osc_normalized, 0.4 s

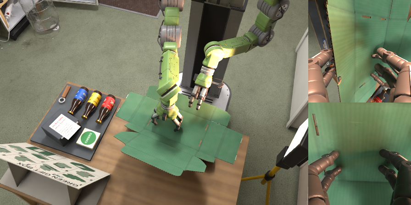R 556 -49 778, 1 1 -100, 0 100 1, 79, tips 18 -49 147, 18 46 147, -18 48 147, -18 -47 147. L 431 50 811, 69 -5 -73, 72 -5 69, 69, tips 18 41 147, 18 -44 146, -18 -44 146, -18 40 147. Base. Camera 1184 131 1910, -52 -20 -83, -35 94 -1

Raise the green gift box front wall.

[0.002, 0.001, -0.002, 0.000, 0.000, 0.000, -0.20, 0.000, 0.000, 0.000, 0.000, 0.006, 0.001, 0.000, -0.003, -0.006, 0.000, -0.008, 0.000, 0.276, -0.025, 0.162, 0.025, 0.302, -0.002, -0.18, 0.000, 0.030, 0.000, 0.000, -0.025, 0.001, 0.000, -0.025, 0.001, 0.000, 0.032, 0.000, 0.000, 0.000, 0.000]
